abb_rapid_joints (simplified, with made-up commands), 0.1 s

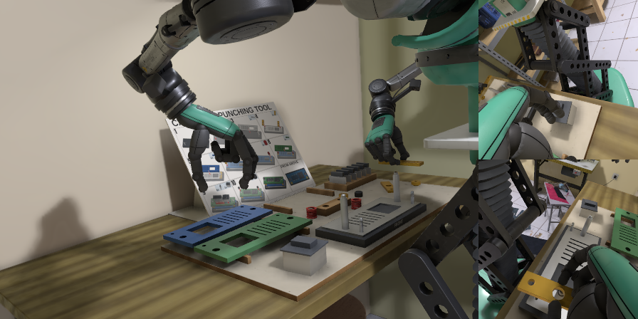R joints 88 65 -118 107 128 -62 -66, 278 -202 922, -42 -4 -91, -8 100 -1, 12, tips 18 28 107, 18 65 108, 6 45 63, -10 43 56, -22 42 51. L joints 60 83 -71 104 118 -93 -111, 310 350 1004, 0 0 -100, 64 77 0, 52, tips 15 -13 124, 24 -81 126, 6 -81 125, -10 -40 66, -21 -39 59. Torso joints 362. Base. Camera -255 831 1178, 72 -67 -18, -69 -72 -9
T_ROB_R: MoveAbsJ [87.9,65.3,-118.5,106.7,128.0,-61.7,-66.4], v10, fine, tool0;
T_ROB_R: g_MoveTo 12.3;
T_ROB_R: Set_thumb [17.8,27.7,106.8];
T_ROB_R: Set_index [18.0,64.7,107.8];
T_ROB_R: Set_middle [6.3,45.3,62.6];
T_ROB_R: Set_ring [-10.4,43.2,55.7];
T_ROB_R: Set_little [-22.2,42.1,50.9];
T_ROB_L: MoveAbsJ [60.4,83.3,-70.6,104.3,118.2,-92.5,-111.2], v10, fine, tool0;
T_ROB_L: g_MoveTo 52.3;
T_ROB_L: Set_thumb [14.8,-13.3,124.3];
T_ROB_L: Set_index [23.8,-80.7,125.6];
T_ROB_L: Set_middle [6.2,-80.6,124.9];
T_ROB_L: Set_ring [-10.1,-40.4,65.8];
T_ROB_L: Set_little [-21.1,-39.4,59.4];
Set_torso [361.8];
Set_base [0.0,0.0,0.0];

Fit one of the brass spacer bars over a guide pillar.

T_ROB_R: MoveAbsJ [86.6,65.1,-118.0,107.7,128.2,-57.6,-63.2], v150, fine, tool0;
T_ROB_R: g_MoveTo 0.0;
T_ROB_R: Set_thumb [18.1,36.2,102.8];
T_ROB_R: Set_index [19.6,54.8,103.2];
T_ROB_R: Set_middle [6.3,45.4,62.6];
T_ROB_R: Set_ring [-10.6,43.5,55.4];
T_ROB_R: Set_little [-21.7,41.7,50.9];
T_ROB_L: MoveAbsJ [60.4,83.2,-70.6,104.2,118.2,-92.5,-111.1], v10, fine, tool0;
T_ROB_L: g_MoveTo 52.9;
T_ROB_L: Set_thumb [14.6,-13.4,124.8];
T_ROB_L: Set_index [23.8,-81.2,125.6];
T_ROB_L: Set_middle [6.2,-80.4,124.9];
T_ROB_L: Set_ring [-10.1,-40.4,65.7];
T_ROB_L: Set_little [-20.7,-39.4,59.4];
